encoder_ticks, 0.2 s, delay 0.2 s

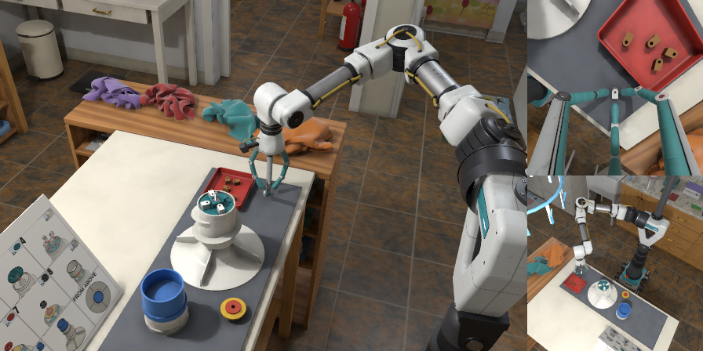R joints 112 64 -124 113 92 -73 124, 526 -364 36, 0 0 -100, 22 -98 0, 27, tips 0 -20 199, 17 10 200, -18 10 200. Torso joints 349. Base. Camera 322 717 979, 15 -76 -63, -97 -23 4
3324,2777,642,3337,3090,1222,3460,27,0,-20,199,17,10,200,-18,10,200,349,0,0,2048

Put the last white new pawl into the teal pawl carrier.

3309,2775,639,3335,3079,1236,3472,27,0,-20,199,17,10,200,-17,10,200,349,0,0,2048
